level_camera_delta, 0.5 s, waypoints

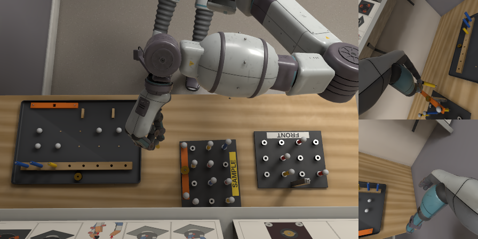R -646 837 318, 0 100 0, -47 0 -88, 119, tips 21 -14 152, 30 130 154, 6 130 155. L -61 865 182, 27 91 -33, 60 11 79, 2, tips 19 -42 153, 24 -75 155, 9 -56 78. Camera 1154, 0 96 27, 100 0 0

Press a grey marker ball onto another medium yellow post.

R500500500500500500500 L702498520500490501498t503488497i502512496m500500500
